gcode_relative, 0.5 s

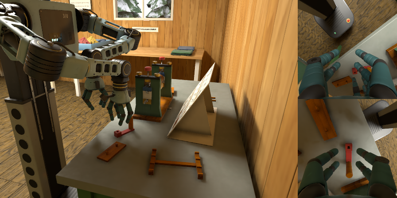R 398 -48 82, -3 -5 -100, -87 49 0, 42, tips 19 -29 131, 19 29 131, -19 29 131, -19 -29 132. L 259 3 110, 1 0 -100, 65 76 0, 36, tips 19 26 131, 19 -26 131, -19 -26 131, -19 25 131. Base. Camera 748 -780 481, -27 89 -36, 96 29 1

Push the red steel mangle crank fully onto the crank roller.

T1 G91 G1 X-0.2 Y2.2 Z-22.0 A0.0 B0.0 C0.0 S41.4
T2 G91 G1 X0.0 Y0.6 Z-0.3
